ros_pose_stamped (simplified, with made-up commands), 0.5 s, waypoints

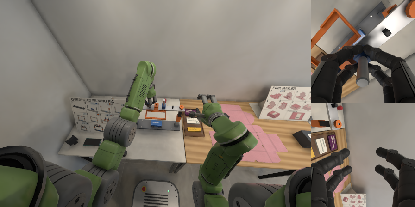R 458 -197 1250, 87 -1 -50, 50 2 87, 45, tips 18 -31 147, 18 31 147, -18 31 147, -18 -30 147. L 574 77 1100, 0 -1 -100, 69 72 -1, 0, tips 19 6 145, 18 -7 145, -18 -7 146, -18 6 146. Base. Camera 110 4 1662, 63 4 -77, 7 -100 0
right_pose: {position: {x: 0.4580, y: -0.1971, z: 1.2497}, orientation: {x: 0.607, y: 0.618, z: 0.348, w: 0.359}}
right_gripper: {position: 0.0454}
right_thumb: {thumb_x: 0.0185, thumb_y: -0.0306, thumb_z: 0.1467}
right_index: {index_x: 0.0184, index_y: 0.0307, index_z: 0.1469}
right_middle: {middle_x: -0.0184, middle_y: 0.0306, middle_z: 0.1470}
right_ring: {ring_x: -0.0184, ring_y: -0.0302, ring_z: 0.1466}
left_pose: {position: {x: 0.5736, y: 0.0773, z: 1.0996}, orientation: {x: 0.373, y: 0.928, z: -0.005, w: 0.000}}
left_gripper: {position: 0.0000}
left_thumb: {thumb_x: 0.0188, thumb_y: 0.0062, thumb_z: 0.1452}
left_index: {index_x: 0.0184, index_y: -0.0068, index_z: 0.1454}
left_middle: {middle_x: -0.0184, middle_y: -0.0066, middle_z: 0.1456}
left_ring: {ring_x: -0.0184, ring_y: 0.0063, ring_z: 0.1458}
base: {forward: 0.0000, left: 0.0000, turn_left: 0.000}

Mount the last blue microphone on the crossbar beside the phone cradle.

right_pose: {position: {x: 0.4581, y: -0.1968, z: 1.2497}, orientation: {x: 0.607, y: 0.618, z: 0.347, w: 0.359}}
right_gripper: {position: 0.0456}
right_thumb: {thumb_x: 0.0185, thumb_y: -0.0301, thumb_z: 0.1467}
right_index: {index_x: 0.0184, index_y: 0.0308, index_z: 0.1469}
right_middle: {middle_x: -0.0184, middle_y: 0.0310, middle_z: 0.1469}
right_ring: {ring_x: -0.0184, ring_y: -0.0303, ring_z: 0.1465}
left_pose: {position: {x: 0.5738, y: 0.0772, z: 1.0840}, orientation: {x: 0.373, y: 0.928, z: -0.005, w: 0.000}}
left_thumb: {thumb_x: 0.0183, thumb_y: 0.0012, thumb_z: 0.1427}
left_index: {index_x: 0.0189, index_y: 0.0027, index_z: 0.1409}
left_middle: {middle_x: -0.0179, middle_y: 0.0024, middle_z: 0.1410}
left_ring: {ring_x: -0.0179, ring_y: -0.0037, ring_z: 0.1408}
base: {forward: 0.0001, left: 0.0002, turn_left: 0.000}
